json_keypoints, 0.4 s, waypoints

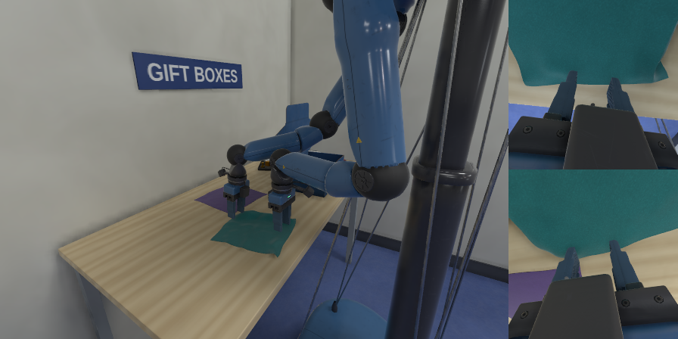R 464 139 47, 10 1 -99, -1 100 1, 44. L 276 122 45, 0 0 -100, -3 -100 0, 44. Base. Camera -65 743 471, 56 -77 -31, -82 -57 -4
{"right": {"points": [451.5, 137.8, 166.1, 464.1, 106.6, 46.5, 463.4, 171.0, 47.0]}, "left": {"points": [276.2, 122.2, 165.2, 275.4, 90.1, 45.3, 277.4, 153.8, 45.2]}, "base": [0.0, 0.0, 0.000]}

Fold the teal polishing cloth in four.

{"right": {"points": [461.1, 150.1, 162.1, 481.5, 121.1, 43.1, 469.4, 184.2, 42.9]}, "left": {"points": [271.2, 113.4, 162.4, 277.4, 82.3, 42.4, 265.5, 144.9, 42.5]}, "base": [-0.1, 0.0, 0.000]}
